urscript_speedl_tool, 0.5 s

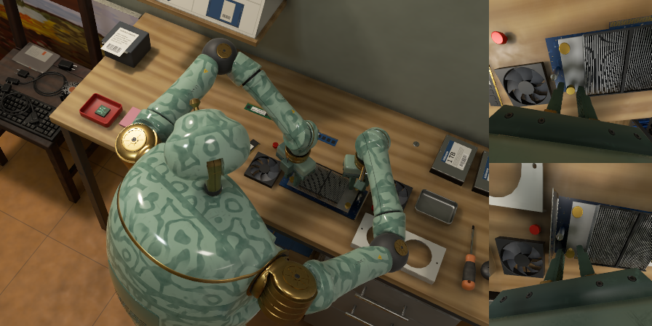R 360 1380 848, 0 100 0, -99 0 12, 25. L 172 1380 871, -1 100 0, 65 0 -76, 25. Base. Camera 1419, 2 83 56, 100 -2 0

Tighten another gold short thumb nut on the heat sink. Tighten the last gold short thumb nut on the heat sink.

speedl(in_tool([0.000, 0.000, -0.001, 0.00, -0.01, 1.98]), a=5) # right
rq_move(233) # right
speedl(in_tool([-0.001, 0.001, 0.001, -0.01, 0.00, 2.00]), a=5) # left
rq_move(233) # left
set_base([0.000, 0.000, 0.000])
